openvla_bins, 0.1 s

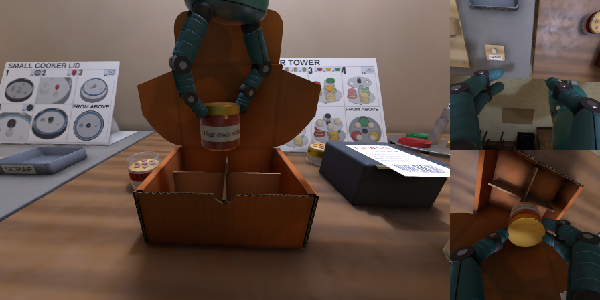R -5 -64 216, -7 87 49, -91 14 -38, 45, tips 0 -31 145, 12 31 146, -12 32 146. L -351 -88 153, 0 93 37, 100 2 -3, 62, tips 0 40 145, 12 -39 146, -12 -39 147. Base. Head 2 21. Camera 176, 0 -93 -36

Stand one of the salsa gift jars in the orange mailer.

122 130 130 129 122 126 62 128 128 128 128 128 128 128 128 128 128 128 128 128 128 128 126 128 128 128 128 128 128 128 128 128 128 128 128 128 128
